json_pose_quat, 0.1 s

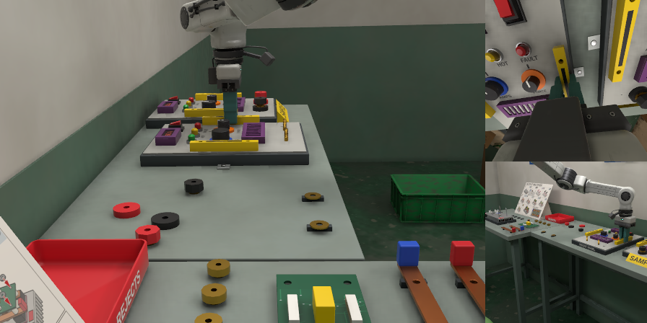R 726 -357 43, 0 0 -100, -7 -100 0, 15. Base. Camera 734 823 310, -3 -95 -30, -100 3 -3
{"arm": {"position": [0.726, -0.357, 0.043], "rotation": [0.002, -0.999, 0.037, 0.002], "gripper": 0.015}, "base": [0.000, 0.000, 0.000]}

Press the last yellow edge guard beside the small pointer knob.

{"arm": {"position": [0.726, -0.356, 0.036], "rotation": [0.001, -0.999, 0.037, 0.001], "gripper": 0.000}}
